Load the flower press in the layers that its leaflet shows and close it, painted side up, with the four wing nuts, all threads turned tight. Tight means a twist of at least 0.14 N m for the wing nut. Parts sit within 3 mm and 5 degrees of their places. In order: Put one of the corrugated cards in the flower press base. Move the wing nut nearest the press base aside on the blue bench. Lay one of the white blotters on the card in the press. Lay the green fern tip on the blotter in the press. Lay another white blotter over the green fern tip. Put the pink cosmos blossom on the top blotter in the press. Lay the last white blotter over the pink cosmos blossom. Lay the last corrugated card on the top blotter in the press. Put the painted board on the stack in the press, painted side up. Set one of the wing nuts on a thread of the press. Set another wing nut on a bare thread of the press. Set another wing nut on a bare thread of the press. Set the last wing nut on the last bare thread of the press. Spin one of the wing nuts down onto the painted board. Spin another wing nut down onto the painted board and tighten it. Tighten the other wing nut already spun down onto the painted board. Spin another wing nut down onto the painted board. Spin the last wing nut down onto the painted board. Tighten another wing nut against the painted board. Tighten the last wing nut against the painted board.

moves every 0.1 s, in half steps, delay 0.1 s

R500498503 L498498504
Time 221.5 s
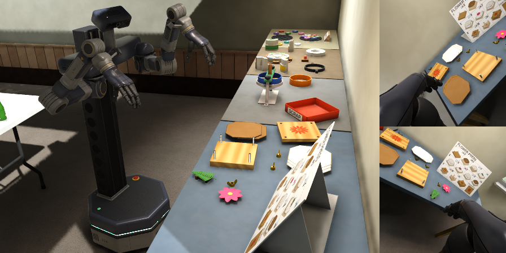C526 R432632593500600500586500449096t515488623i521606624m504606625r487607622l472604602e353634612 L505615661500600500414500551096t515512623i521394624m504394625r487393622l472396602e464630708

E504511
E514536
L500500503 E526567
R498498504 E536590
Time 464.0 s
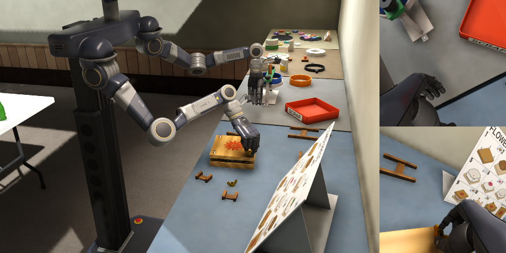C526 R550680570500600500565500424006t515532624i515562626m507545563r490543556l478542551e467646549 L577672679489573433485432428060t515491625i521416625m504416625r488416622l473413609e502632709

Rt500494500i500507499m500499505r500500503l501498503
Ri500505500m500499504r500499503l501497504
Rt500497500m500498508r500498506l500499504
Rm500499507r500499504l500500502
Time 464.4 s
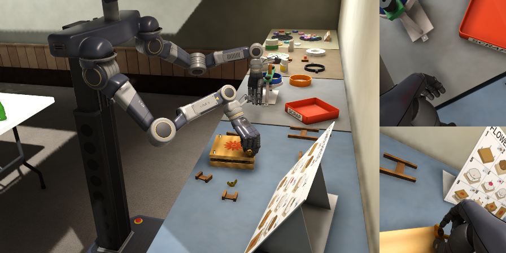C526 R550680570500600500565500424015t515526624i515569625m507544566r490542559l478540554e467646549 L577672679489573433485432428060t515491625i521416625m504416625r488416622l473413609e502632709

Rm500500506r500500504l500500502
Rm500500502r500500502
Rm500501502r500500502l500500502
R497496499r500500502
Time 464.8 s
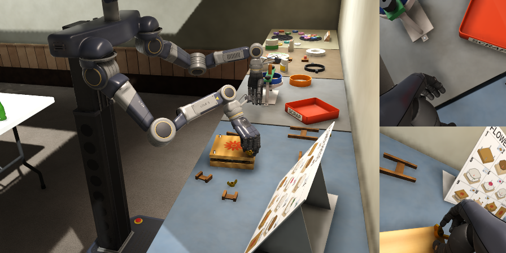C526 R550680570500600500565500424016t514525624i515570626m507543573r490541564l478539557e467646549 L577672679489573433485432428060t515491625i521416625m504416625r488416622l473413609e502632709

R498490501r500500502l501500502
R496476508
R495466516r500499501
R496466520l500499501
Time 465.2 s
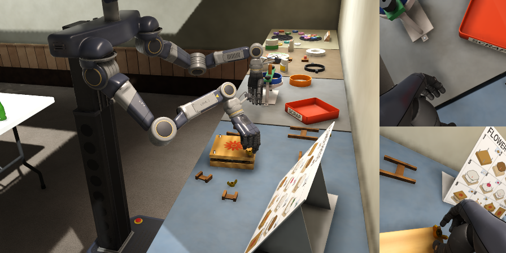C526 R550677571500600500565500424017t514525624i515570626m507544574r490541566l479540559e468645549 L577672679489573433485432428060t515491625i521416625m504416625r488416622l473413609e502632709

R496476520
R497488509
hold
R497498499
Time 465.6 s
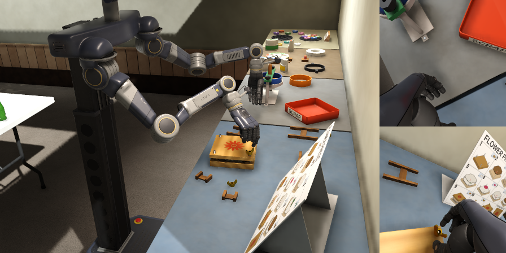C526 R550672574500600500565500424017t514525624i515570626m507544574r490540566l478539560e470643551 L577672679489573433485432428060t515491625i521416625m504416625r488416622l473413609e502632709

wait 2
Lt500503501i499495501m500507498r500502499
Lt500509501i497488501m500526485r500521493l501511501
Lt500515500i495486500m501537467r501538475l505535492
Lt500517498i495487498m502530458r502539456l507548468
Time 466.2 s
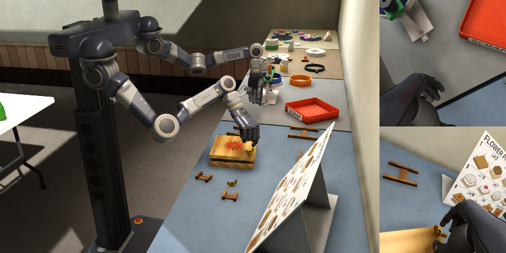C526 R550672574500600500565500424017t514525624i515570626m507544574r490540566l478539560e470643551 L577672679489573433485432428061t515497625i520407627m504433617r488428618l473419610e502632709

Lm502516465r500523456l505535453
Lt500507498i498494498r500507471
Li499496499m501501492r501501487l500499482
Lm500500497l500500496
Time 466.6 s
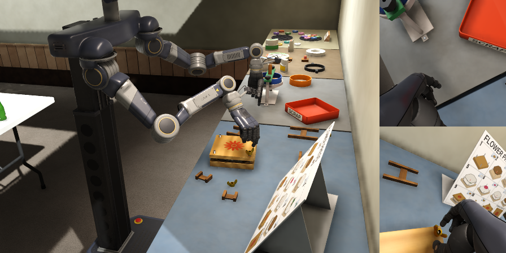C526 R550672574500600500565500424017t514525624i515570626m507544574r490540566l478539560e470643551 L577672679489573433485432428070t515511623i515396624m506457577r489459570l479462565e502632709

Li500499500r501500498l500500498
Lr500500498
R492496490 L493492492502502499500t500489502i500506502l500499497
R482492470 L485478480504512499500t500483502i500511502r500500499
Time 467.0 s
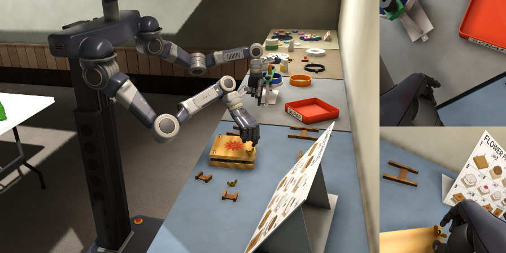C526 R550672574500600500565500424017t514525624i515570626m507544574r490540566l478539560e470643551 L577671679489573433485432428071t515512623i515394624m506456575r490460567l478462562e502632709

R468486448 L473470458508524497500t500485501i500512501
R457478428e463514453 L457474430511540496500t500490500i500511500
R450476415e455514448 L445484411513550496500t500492499i500510499e506502487
R447476412e450514453 L441490406515554493500t500488500i500512500e508502485
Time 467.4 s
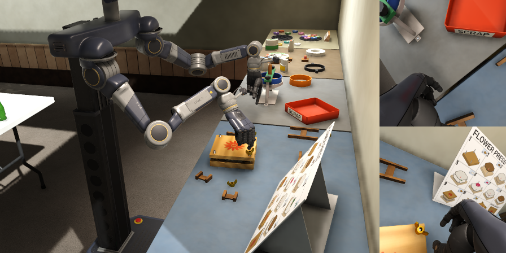C526 R543669562500600500565500424017t514525624i515570626m507544574r490540566l478539560e464646544 L570667668477578442467437429047t515495625i515409625m506456575r490460566l478461560e503632708

R448476414e451514460 L441490408514556491500t500488500i500512500e511502482
R448474416e452512464 L440492409512556492500t500489500i500513500e513502477
R448476416e451510466 L440494409511554490500t500491500i500512500e516500473
R450476414e451508468 L443494405511554488500t500502500i500502500e519498468
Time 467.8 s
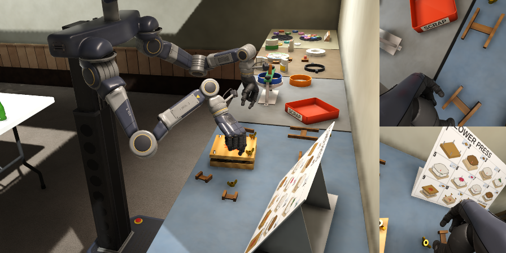C526 R532664544500600500565500424017t514525624i515570626m507544574r490540566l478539560e453649535 L557666649462585464437447443026t515481625i515424625m506456575r490460566l478461560e505633705

R450476414e452506472 L444496403508556487500t501496499i501506499m500500498r500500499l501500499e523496463
R450476414e453504474 L446496402506556487500t500497500i500503500m500500499r500501500l501500500e524492458
R448474416e456502477 L450498401506554485500m500501500r500500501e526490453
R448474416e459500478 L454500402505554484500t500499500i499500500m500500501r500500501e526490447
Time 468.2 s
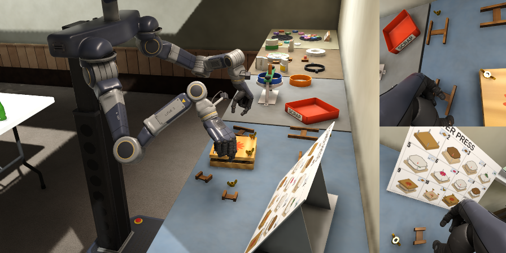C526 R521659525500600500565500424017t514525624i515570626m507544574r490540566l478539560e442651528 L545665629460591486414458472019t515478624i516430625m506456573r490460566l479461560e509632697

R448476416e459498478 L458502400503554484500t500493499i500507499m500500499r500499499l500500499e525488443
R450476415500500500500e461494479 L462504399499554485500t500498500i500502500m500499500r500500499l500500499e523486442
R451476417e466492480 L465504398499554485500t501494499i501506499m500500499r500500499e519488439
R452476421e468490479 L467506397497554484500t500502500i500497500m500500501r500500501e517488437
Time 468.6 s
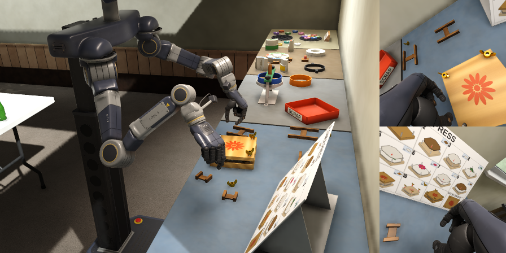C526 R510654506500600500565500424017t514525624i515570626m507544574r490540566l478539560e432651524 L537666607469595503405469509013t515473624i515434625m506457573r490460565l479461559e515629685

R458478432 L472508398495552485500l500500501e513488439
R469484451 L476510398493552485500i499496501e507490441
R482490470 L478510398491552486500e504492442
R492494490 L481512399491552486500e502492442
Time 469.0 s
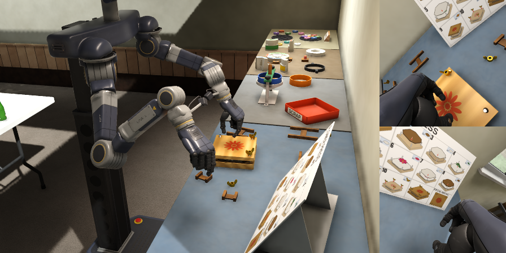C526 R502650493500600500565500424017t514525624i515570626m507544574r490540566l478539560e426649520 L531668584483598510414480547016t515475624i515431625m506457574r490460566l479461560e518627671

L485514399490550489500e498496444
L486516401488550489500e494498445
L486518401488550489500e490500446
R497498503 L486524403486550490500e486502446
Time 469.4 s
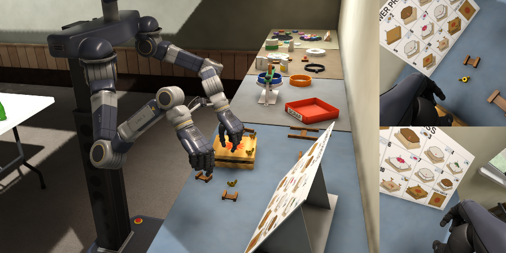C526 R502650492500600500565500424017t514525624i515570626m507544574r490540566l478539560e426649519 L528672561495600508438491578016t515475624i515430626m506457574r490460566l479461560e517625658

L488536413487546494500e481508449
L491554436488534496500e478518459
L495562460491522497500e478526472
L499554484e484522484
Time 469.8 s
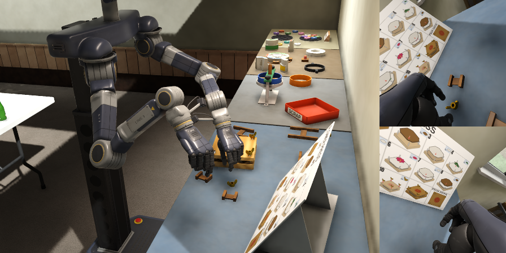C526 R502650491500600500565500424017t514525624i515570626m507544574r490540566l478539560e425649520 L526681544501600501464499593016t515475624i515430626m506457574r490460566l479461560e514626647

L502538499
L501518504
hold
hold
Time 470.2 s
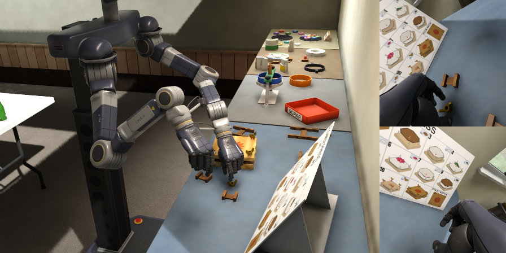C526 R502650492500600500565500424017t514525624i515570626m507544574r490540566l478539560e425649520 L526688542502600500466501594016t515475624i515430626m506457574r490460566l479461560e511630645

hold
hold
R499498504 L499498504
R500500506 L501498508
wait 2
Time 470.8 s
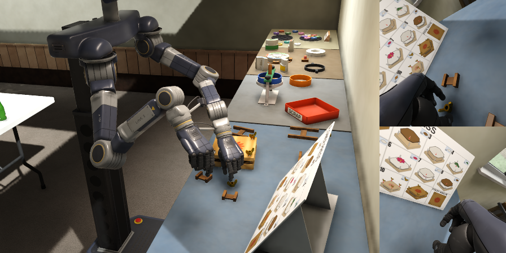C526 R502650492500600500565500424017t514525624i515570626m507544574r490540566l478539560e426649520 L526688543502600500466501594016t515475624i515430626m506457574r490460566l479461560e511630646

hold
L511516494501502502500
L521530489
L516534492501502502500
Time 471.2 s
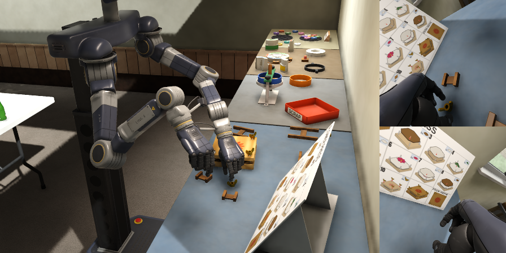C526 R502650492500600500565500424017t514525624i515570626m507544574r490540566l478539560e426649520 L527690542501600500466501594016t515475624i515430626m506457574r490460566l479461560e511630645

L508528497
L501514502
L499502504
hold
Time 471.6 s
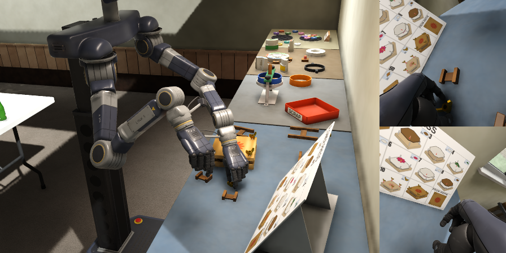C526 R502650492500600500565500424017t514525624i515570626m507544574r490540566l478539560e426649520 L530696541500600500467500594016t515475624i515430626m506457574r490460566l479461560e509631642

hold
Lt500497501i500505500
Lt500496501i500506500
Lt500496500i500506500
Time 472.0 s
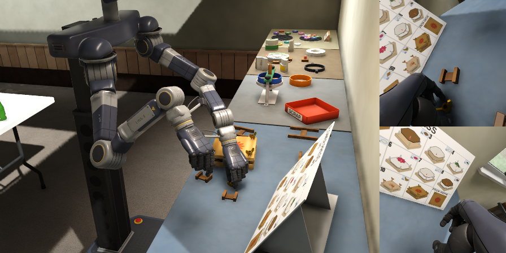C526 R502650492500600500565500424017t514525624i515570626m507544574r490540566l478539560e426649520 L530696541500600500467500594014t515474624i515432626m506457574r490460566l479461560e509632642

Lt500494500i501506500
Lt500495500i501506500
Lt500496500i501506500
Lt500499500i500503500
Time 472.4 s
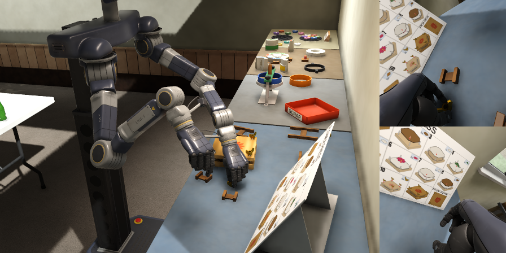C526 R502650492500600500565500424017t514525624i515570626m507544574r490540566l478539560e426649520 L530696541500600500467500594006t515469625i516439626m506457574r490460566l479461560e509632642

Lt500494498i500507498r500500499l500500499
Lt501488496i501511496m500500497r500500497l500500497
Lt501484494i502514494l501500497
L499494503t501485495m500500497r500500497
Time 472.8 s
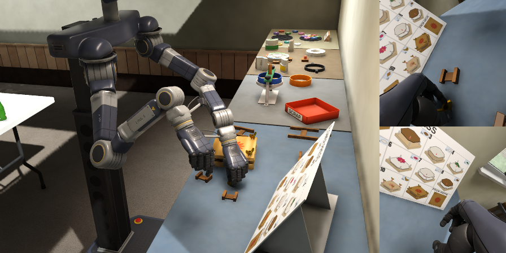C526 R502650492500600500565500424017t514525624i515570626m507544574r490540566l478539560e426649520 L530696541500600500467500594004t515468624i516441626m506456573r490460565l478461558e509632642

L499472503t501489497i502510497m500500497r500500497l501499497
L497446505500498500500t500493499i501507499m500500497r500500497
L491424516500492500500i501507498m500500497r500500497e524472521
L483412531498484501500m500500497r500500497l500500498
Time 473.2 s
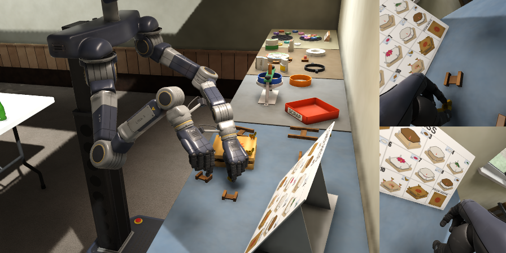C526 R502650492500600500565500424017t514525624i515570626m507544574r490540566l478539560e426649520 L530688541500600500466500594004t515467624i516440626m506456569r490460561l479460555e510630643

L474422555500470500500i501509497m500500497r500499498
L464440574501460502500t501490497i502509497m500500497r500499498l500499498
L459456586501454502500t501488497i502511497m500500497r500499498l500499498
L457470591500450500500t501487496i502512496e503514546
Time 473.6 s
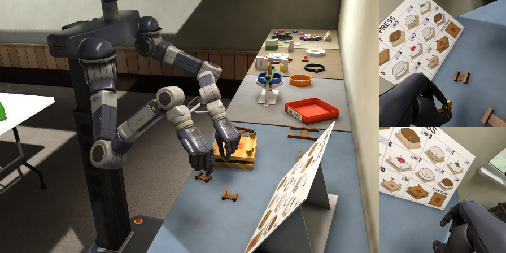C526 R502650492500600500565500424017t514525624i515570626m507544574r490540566l478539560e426649520 L524673554500600499445501583004t515468625i516441626m507456566r490459559l479459553e515627653

L455484593500448500500t501486495i502514495m500499498r499499498
L455496593501448502500t501485495i502515494l500499499
L454510589501448502500
L460520581503454501500r500499499e482532521
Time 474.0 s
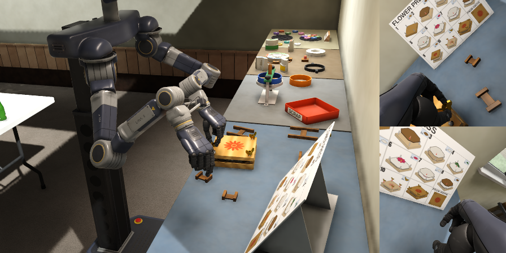C526 R502650492500600500565500424017t514525624i515570626m507544574r490540566l478539560e425649520 L514670573500600498417501556004t515467624i516441625m507455563r490458557l478458551e514632663

L474528553503470501500
R499498503 L487530525503486501500
L495522510t501487496i502512496m500500499
Lt501492498i501508498
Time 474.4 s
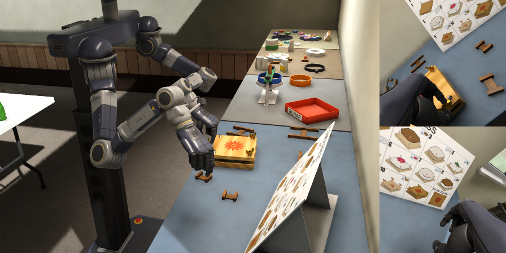C526 R502650492500600500565500424017t514525624i515570626m507544574r490540566l478539560e425649520 L510675582500600499408500539004t515467624i516441625m507455563r490457556l478458551e511638667

Lt501493498i501507498m500500501
Lr500500501l500501501
L500500500
L515502489m500500501
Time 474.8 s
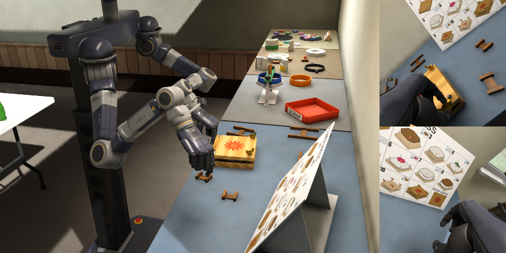C526 R502650492500600500565500424017t514525624i515570626m507544574r490540566l478539560e425649520 L510676582500600499408500539004t515467624i516440626m507455564r490457556l478458551e510639667

L533506478
L529510480
L517514488
L505514496r500500501l501500501
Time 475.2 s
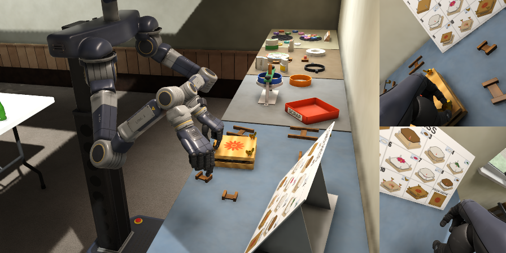C526 R502650492500600500565500424017t514525624i515570626m507544574r490540566l478539560e425649520 L515678578499600500408500540004t515467624i516440626m507455564r490457557l478459552e511638665

L501510502499508498500m500500501e503498509
L499506503499546498500e513484544
L497502505500586500500i501509497
L497500505500602500500t500492498i502509497m500500499r500500499l500500499e524458576
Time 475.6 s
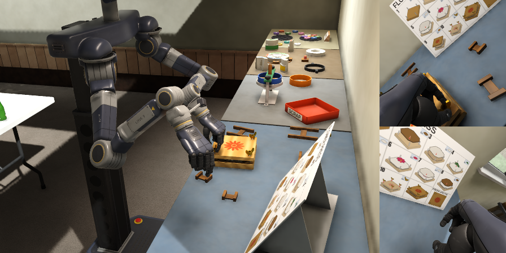C526 R502650492500600500565500424017t514525624i515570626m507544574r490540566l478539560e425649520 L516680577500600500420500560003t516466624i516441625m507455565r490458558l479459553e512637669

L497500505500600500500t499490497i502511496
L497500505500592500500t499489497i502512496m500500498r500499498
L499500504500582500500t499488496i502514495l500499499
L501500504500576500500t500487496i502515495e520452502
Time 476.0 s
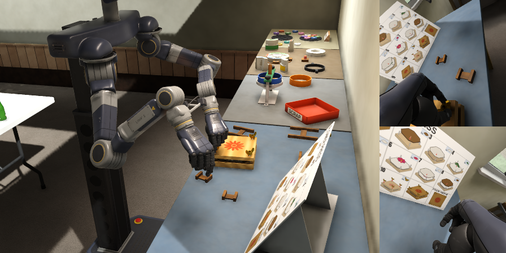C526 R502650492500600500565500424017t514525624i515570626m507544574r490540566l478539560e426649520 L515680578500600501478499598002t516466624i516441625m507455564r490457557l478459552e517627681

L501500504500574500500i502514495
L503500503500574500500
L503500501500574500500e502504463
L501500502498554501500
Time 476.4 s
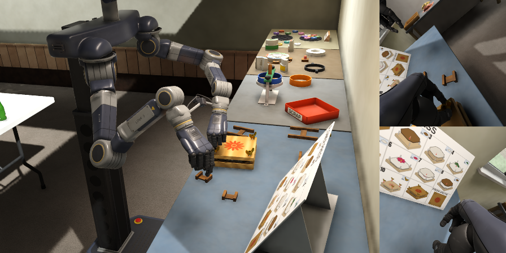C526 R502650492500600500565500424017t514525624i515570626m507544574r490540566l478539560e425649520 L515680578501600501532499595002t517466624i516442625m507455563r490457556l478458551e520621679

L501498502498526501500
hold
L500500500
Lt498487496i502512496
Lt499494498i501505498
Lt500501500i500499500
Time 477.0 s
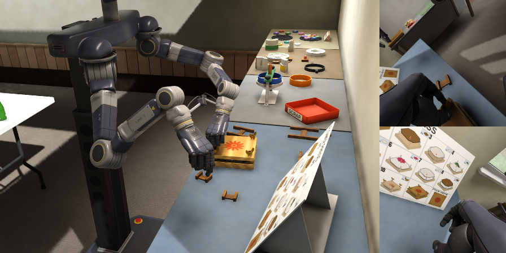C526 R502650492500600500565500424017t514525624i515570626m507544574r490540566l478539560e426649520 L515680578500600501549499587003t517466624i516442625m507455563r490457556l478458551e520622675

Lt500502500i500498500
Lt500503500i500497500
Lt499503500i499496500
Lt498508500i499491500m500501503r500501502l500501501
L499498503t498508500m500500504r500502506l501502505
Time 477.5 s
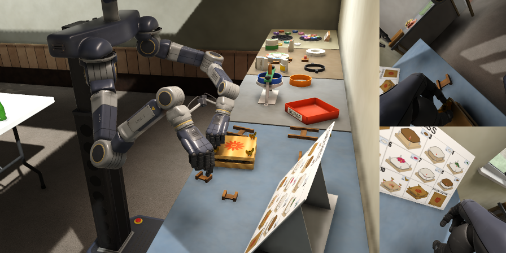C526 R502650492500600500565500424017t514525624i515570626m507544574r490540566l478539560e425649520 L516680578500600501549499587008t518470624i516439625m507455563r490457556l478458551e520622675

Lt499505500m500503506r500501504l500501503
Lt499501500m499501506r500502506l501502505
Lm499500504r500501505l500500503
Lm500499504
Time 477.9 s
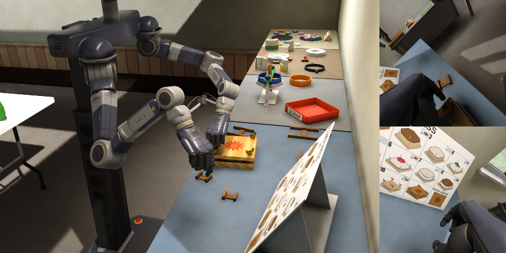C526 R502650492500600500565500424017t514525624i515570626m507544574r490540566l478539560e425649520 L516680578500600500549499587017t516477624i515431625m507458569r490459561l478460555e520622675

Lm500499503l500500502
L499498503
L499496503m500500502r500500501
L496484508
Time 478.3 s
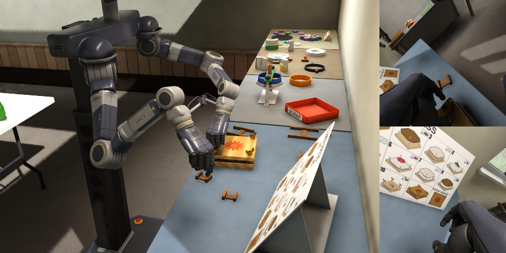C526 R502650492500600500565500424017t514525624i515570626m507544574r490540566l478539560e425649520 L516680578500600501549499587017t515476624i515430625m506457573r490459565l478460558e520622675

L495468516m500500501l501501501
L495464523
L496470525e505482520
L495482516
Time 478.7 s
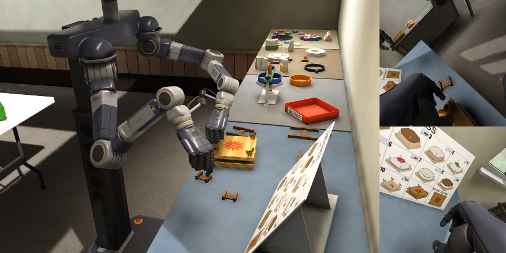C526 R502650492500600500565500424017t514525624i515570626m507544574r490540566l478539560e425649520 L515675581501600500549499587017t515476624i515430625m506457574r490460566l479461559e520620678

hold
hold
L499500503
hold
L502492506
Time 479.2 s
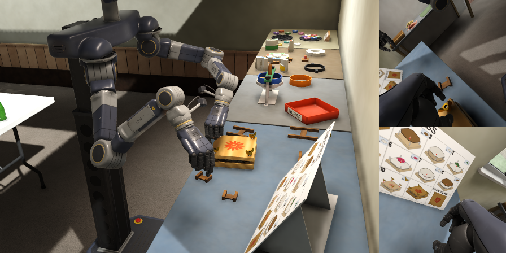C526 R502650492500600500565500424017t514525624i515570626m507544574r490540566l478539560e426649520 L515673583500600500549499587017t515476624i515430625m506457574r490460566l479461560e521618680

L513474513
L530462528
L556468548
L575484561e495492535
